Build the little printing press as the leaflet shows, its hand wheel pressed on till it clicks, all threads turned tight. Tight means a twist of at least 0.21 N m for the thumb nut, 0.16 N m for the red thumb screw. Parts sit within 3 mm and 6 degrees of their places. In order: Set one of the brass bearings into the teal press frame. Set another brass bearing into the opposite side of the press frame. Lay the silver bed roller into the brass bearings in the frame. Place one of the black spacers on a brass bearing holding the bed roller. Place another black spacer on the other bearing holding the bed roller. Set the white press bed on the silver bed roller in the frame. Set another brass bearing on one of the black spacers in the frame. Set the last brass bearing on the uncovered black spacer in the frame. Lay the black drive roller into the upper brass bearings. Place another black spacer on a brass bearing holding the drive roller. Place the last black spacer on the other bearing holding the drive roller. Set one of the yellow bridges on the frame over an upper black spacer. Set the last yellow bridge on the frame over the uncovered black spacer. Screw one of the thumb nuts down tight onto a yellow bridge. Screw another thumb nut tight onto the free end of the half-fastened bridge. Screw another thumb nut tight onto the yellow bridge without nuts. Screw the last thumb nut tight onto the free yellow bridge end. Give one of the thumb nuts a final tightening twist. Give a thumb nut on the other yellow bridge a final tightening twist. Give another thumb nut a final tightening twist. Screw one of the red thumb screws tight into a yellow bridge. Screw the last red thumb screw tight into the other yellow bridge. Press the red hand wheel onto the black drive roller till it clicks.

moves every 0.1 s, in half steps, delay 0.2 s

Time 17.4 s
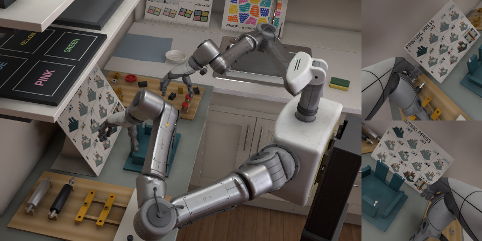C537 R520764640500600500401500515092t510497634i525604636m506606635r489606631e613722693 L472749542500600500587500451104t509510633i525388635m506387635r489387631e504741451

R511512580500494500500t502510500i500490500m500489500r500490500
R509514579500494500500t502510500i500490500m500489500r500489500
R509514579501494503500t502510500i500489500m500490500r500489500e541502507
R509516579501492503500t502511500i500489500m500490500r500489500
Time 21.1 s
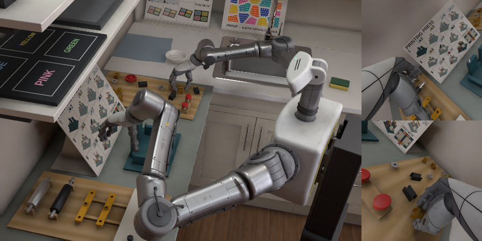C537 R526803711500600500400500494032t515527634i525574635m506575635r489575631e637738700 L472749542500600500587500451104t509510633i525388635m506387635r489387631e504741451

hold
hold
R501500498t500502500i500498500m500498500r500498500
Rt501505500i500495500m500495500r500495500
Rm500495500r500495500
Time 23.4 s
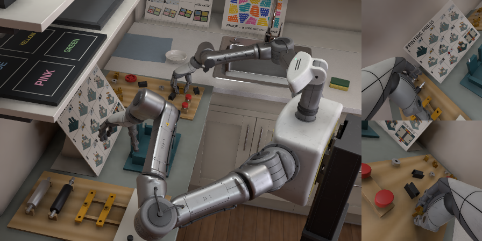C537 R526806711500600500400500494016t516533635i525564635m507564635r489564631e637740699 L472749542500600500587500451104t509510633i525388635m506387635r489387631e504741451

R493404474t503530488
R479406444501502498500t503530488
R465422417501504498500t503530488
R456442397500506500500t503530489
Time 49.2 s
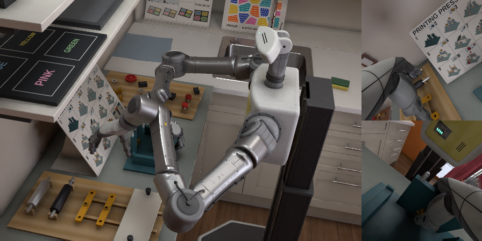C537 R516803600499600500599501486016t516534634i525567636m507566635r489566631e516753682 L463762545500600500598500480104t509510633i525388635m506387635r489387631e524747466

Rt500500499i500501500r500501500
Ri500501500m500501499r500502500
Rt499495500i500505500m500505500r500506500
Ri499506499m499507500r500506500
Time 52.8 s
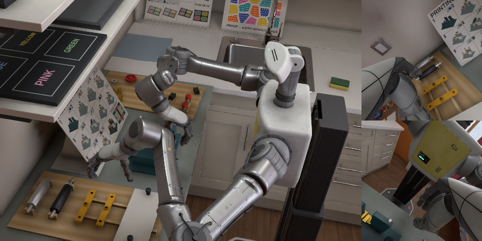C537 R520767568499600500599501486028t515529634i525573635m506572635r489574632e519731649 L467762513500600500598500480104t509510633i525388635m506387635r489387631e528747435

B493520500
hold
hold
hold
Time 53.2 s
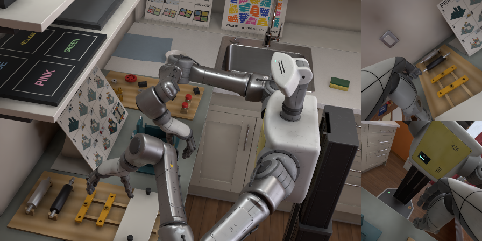C537 R521767553499600500599501485028t515529634i525573635m506572635r489574632e521731635 L469762498500600500598500480104t509510633i525388635m506387635r489387631e528747420

hold
hold
hold
hold
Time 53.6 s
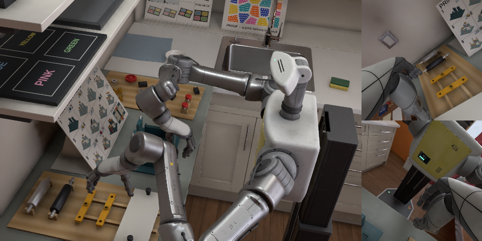C537 R521767555499600499599500485028t515529634i525573635m506572635r489574632e521731635 L469762499500600500598500480104t509510633i525388635m506387635r489387631e529747420

hold
hold
hold
R505494515500504500500 L491498506t500497501i500503501m500503500r500503500
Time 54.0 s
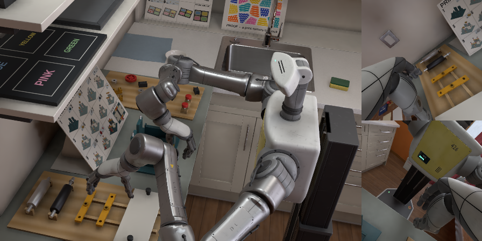C537 R521767554499600500599501485028t515529634i525573635m506572635r489574632e521731634 L469762498500600500598500480104t509510633i525388635m506387635r489387631e529747419

R504490535500512500500 L475500513t501494501i500506501m500506500r500506500
R502486565500528500500 L450504527t501491500i500509500m500509500r500509500
R503486589500544500500 L429510538t502490500i500509500m500510500r500510500
R504486602498556499500e565490626 L414514547t502491499i500509499m500510500r500510500
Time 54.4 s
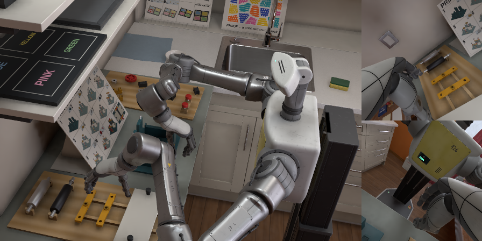C537 R522766557499600500598501482028t515529634i525573635m506572635r489574632e522731638 L466762499500600500598500480100t509507634i525391636m506391635r489390631e527748421

R504486602498564499500 L405518549t502491500i500510500m500511500r500510500
R504486599500566500500 L401520549t502490500i500510500m500511500r500510500
R506488596500568500500 L400522546t502490500i500510500m500511500r500511500
R505488593498568499500 L399524548t500495500i500502500m500501500r500506500
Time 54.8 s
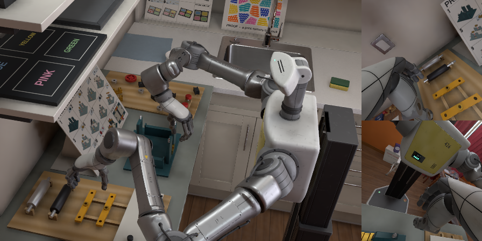C537 R521763577499600499583501445028t515529634i525573635m506572635r489574632e535729664 L448765508501600500598499480074t511494634i525404635m506404635r489403631e515752434

R505486593498568499500 L401524549500502504500t501480498i499510499m500505499r500504500
R504488595501570498500e619474577 L401528549t500500501i500503500m500503500
R504488592501570498500e622470565 L403532545t500499500m500501500
R503488589500568500500e622474553 L408540541t499506500m500501500
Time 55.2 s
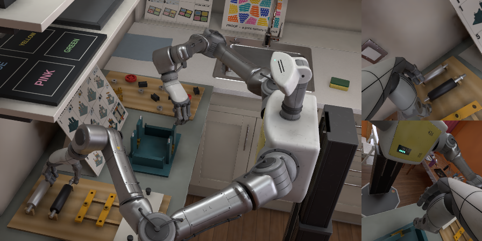C537 R522761597499600499546500411028t515529634i525573635m506572635r489574632e558726687 L426770518502600500598498479053t513481634i524414635m506412635r489413631e505754451

R504488588500568500500e621472541 L417550538
R504490588500570500500e620468528 L440556528t500502500m500501500
R504488588500570500500 L462556516
R504488588500570500500 L483542504
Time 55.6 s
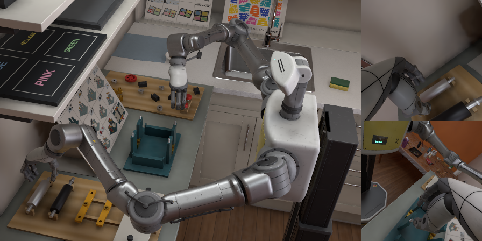C537 R522759615500600500502500400028t515529634i525573635m506572635r489574632e586719699 L408778527502600499598498478051t513482634i525415636m506415635r489414631e498753470

R504488588502570501500 L497528498
R504490588502568501500 L500514496
R504490588502568501500 L501506498
R503492589502570501500
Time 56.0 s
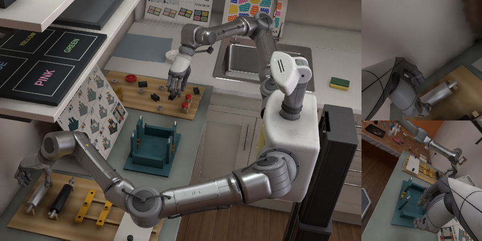C537 R522756637500600499445499417028t515529634i525573635m506572635r489574632e611712701 L400789530501600499598499479052t513483634i525415636m506415635r489414631e497757476

R502492591502570501500
R503494594501568498500 L502498497
R503494594503568499500
R502498598503566499500
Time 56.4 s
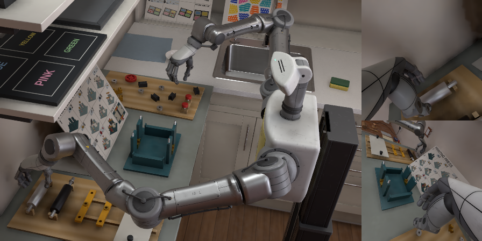C537 R523755657500600499411499455028t515529634i525573635m506572635r489574632e628707698 L400790530500600499598500479052t513483634i525415636m506415635r489414631e497757476

R502502598502562501500
R503510589502550501500
R503518575503538499500
R502522546503522499500
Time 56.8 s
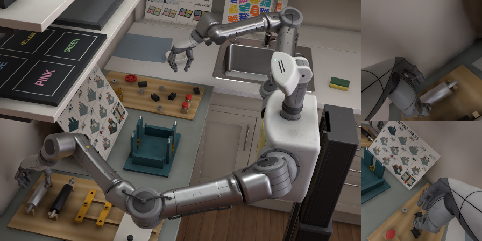C537 R523754676500600499400500497028t515529634i525573635m506572635r489574632e636704695 L400790530500600500598500479052t513483634i525415636m506415635r489414631e497757476

R502522520
R501514503
R501502498503500499500
hold
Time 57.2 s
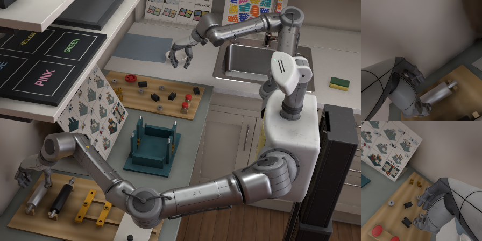C537 R523759690500600499402500520028t515529634i525573635m506572635r489574632e637703695 L400790530500600499598500479052t513483634i525415636m506415635r489414631e497757476

hold
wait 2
R500498496 L502498497
R501498491 L501498494
hold
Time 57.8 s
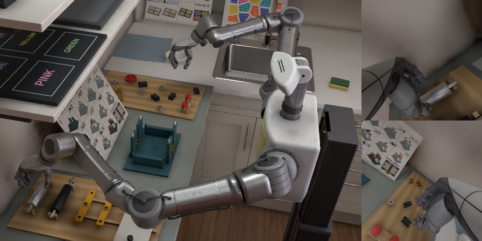C537 R523760690500600500402500520028t515529634i525573635m506572635r489574632e637703695 L400790530500600499598500479052t513483634i525415636m506415635r489414631e497757476

hold
hold
L504508498
L503520499
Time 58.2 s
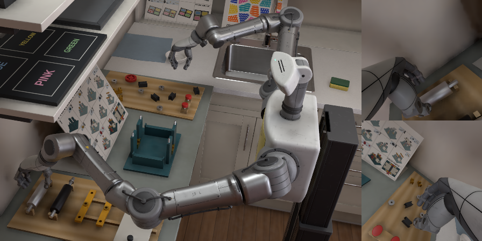C537 R523760689500600500402500520028t515529634i525573635m506572635r489574632e637703695 L400790530500600500598500479052t513483634i525415636m506415635r489414631e497757476

L503536499503500499500
L503546499
L502546497
L502536497
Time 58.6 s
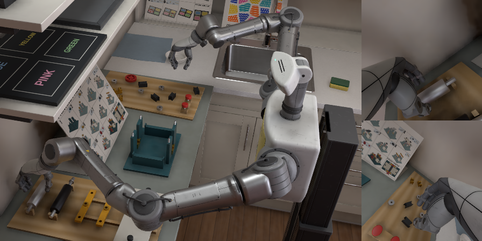C537 R523760689500600500402500520028t515529634i525573635m506572635r489574632e637703695 L400795530500600500598500479052t513483634i525415636m506415635r489414631e498760476

L502524497
L504514498
hold
L503500499
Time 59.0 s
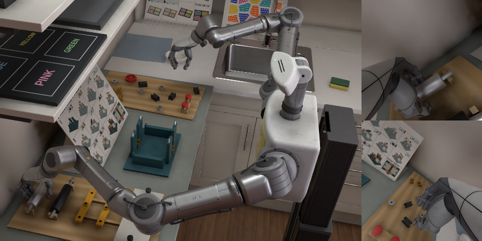C537 R523760689500600500402500520028t515529634i525573635m506572635r489574632e637703695 L400803530500600500598500479052t513483634i525415636m506415635r489414631e499764476

Lt500498500i500502500m500501500r500502500
Lt501495500i500505500m500505500r500505500
L502498497i500505500r500505500
Lt501496500i500505500m500505500r500505500
Lt501497500i500505500m500504500r500505500
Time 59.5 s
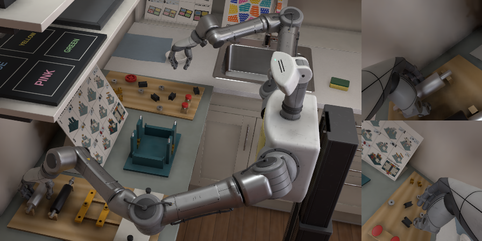C537 R523760689500600500402500520028t515529634i525573635m506572635r489574632e637703695 L400803530500600501598500479048t513481634i525418636m506417635r489417631e499765476

Lt500497500i500505500m500504500r500505500
Lt500497500i500505500m500504500r500505500
Lt500497500i500501499m500505500r499500500
Lt501497500i500500499m500499500r500499500
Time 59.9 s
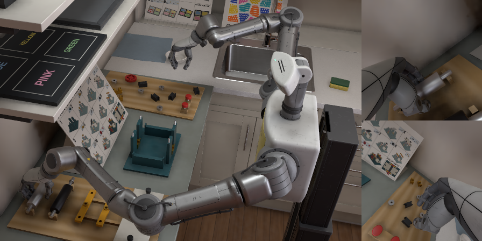C537 R523760689500600500402500520028t515529634i525573635m506572635r489574632e637703695 L400803530500600501598500479037t514477634i525424636m506423635r489423631e499765476

Lt501496500i500499500
Lm500499500
Lt501497500i500499500
Lt500494499i500505499m500502499r500502499
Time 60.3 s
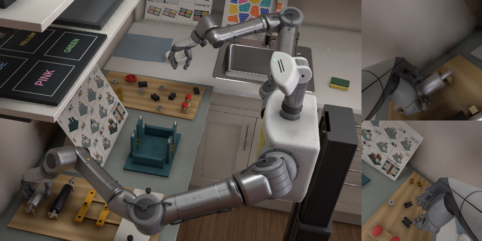C537 R523760689500600500402500520028t515529634i525573635m506572635r489574632e637703695 L400804530500600501598500479033t515473634i525424635m506423635r489423632e499765476

Lt502477493i499515496m500508497r500504499
Lt504462484i498523493m500512496r500506498
Lt505458481i497524492m500513496r500507498
Lt505459481i497524492m499513496
Lt505459481r500506499
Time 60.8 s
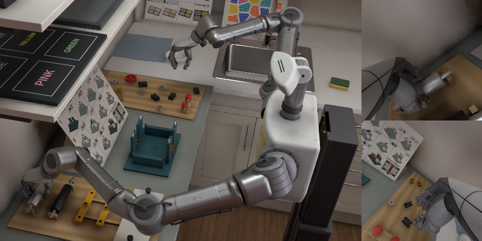C537 R523760689500600500402500520028t515529634i525573635m506572635r489574632e637703695 L400804530500600500598500479028t515469633i525426635m507425635r489424631e499765476

Lt505459481i498524492
Lt505459481
Lt505459481r500507499
Lt504459481
Lt504459480
L502492497t504459480r500507498
Lt504459480
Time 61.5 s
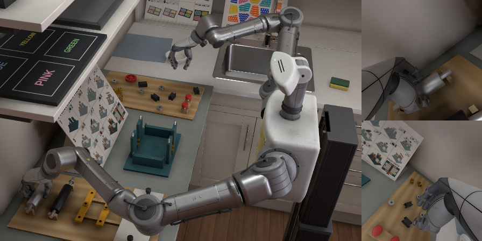C537 R523760689500600500402500520028t515529634i525573635m506572635r489574632e637703695 L400804530500600501598500478027t515469634i524426635m506425635r489424631e499765476

Lt504459481m500513496
Lt504459481
Lt504459481
Lt504459480
L504482498t504459480
L504468498t504459480
L511442497t504459480e493470496
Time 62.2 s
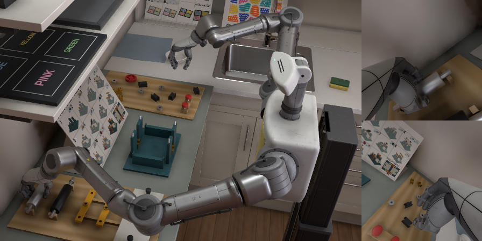C537 R522760689500600500402500520028t515529634i525573635m506572635r489574632e637703695 L400804530500600501598500479027t515469634i524426635m506425635r488424631e499765476

L526410500500502500500t503459480e493458484
L552400504500506500500t503459480e500468469
L585416511500512500500t503459480m500513495e509484451
L608438520500520500500t503460480e516496444
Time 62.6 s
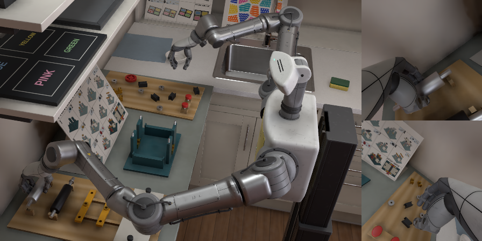C537 R522760689500600500402500520028t515529634i525573635m506572635r489574632e637703695 L402794530500600501598500478027t515469633i524426635m506425635r488424631e499760473

L616450530500528500500t503460480e516500451
L615460539499534497500t503460480e512498465
L613466545499538497500t503460481e510496473
L612470551499542497500t503460481
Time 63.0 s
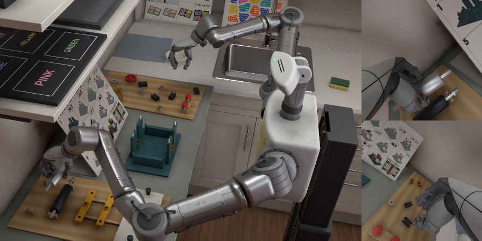C537 R523759689500600500402500520028t515529634i525573635m506572635r489574632e637703695 L422780535498600501594502465027t516468633i524426635m506425635r488424631e502759461

L609472556499544497500t503460481
L605472562499548497500t503460481
L602474567501550498500t502460481
L597476571501550498500t502460481
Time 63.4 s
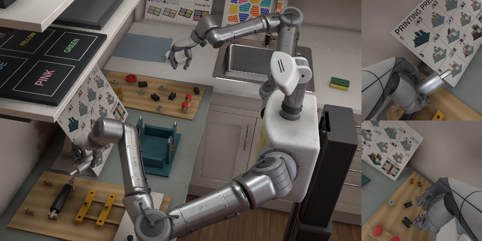C537 R523760689500600500402500520028t515529634i525573635m506572635r489574632e637703695 L445775546499600500580501440027t515468633i524426635m506425635r488424631e503759457

L592478575499552497500t502460481
L590478578499554497500t502460481
L587480580501554498500t502460481
L584480584503554499500t502460481
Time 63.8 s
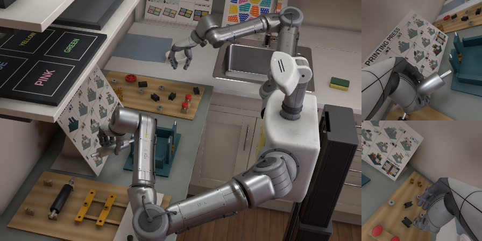C537 R523760689500600500402500520028t515529634i525573635m506572635r489574632e637703695 L465772561499600500552500415027t515468633i524426635m506425635r488424631e501758462

L581482586503554499500t502460481
L577486588501552498500t502460481
L574490593501550498500t502460481
L565498588501542498500t502460481
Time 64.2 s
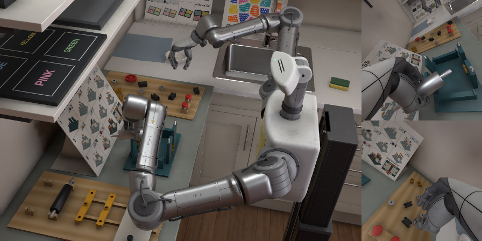C537 R523760689500600500402500520028t515529634i525573635m506572635r489574632e636703695 L483769579500600500516500401027t515469633i524426635m506425635r488424631e497756475

L554508576502532501500t502460481
L536514551502520501500t502460481
L519516526503510499500t501460481
L507510507t501460481
